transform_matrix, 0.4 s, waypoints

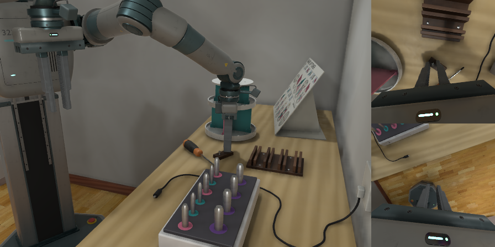R 552 -57 272, 0 0 -100, 6 -100 0, 22. L 568 474 32, 0 0 -100, 71 -70 0, 22. Base. Camera 1252 -256 456, -74 59 -32, 63 78 -1
right matrix: 0.998 0.063 -0.001 0.552 0.063 -0.998 0.001 -0.057 -0.001 -0.001 -1.000 0.272; gripper: 0.022
left matrix: 0.701 0.713 0.002 0.568 0.713 -0.701 -0.003 0.474 -0.001 0.004 -1.000 0.032; gripper: 0.022
base: 0.000 0.000 0.000

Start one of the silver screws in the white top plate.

right matrix: 0.998 0.063 -0.001 0.552 0.063 -0.998 -0.001 -0.057 -0.002 0.001 -1.000 0.272
left matrix: 0.701 0.713 0.002 0.568 0.713 -0.701 -0.004 0.473 -0.001 0.004 -1.000 0.031; gripper: 0.000
base: 0.000 0.000 -0.001
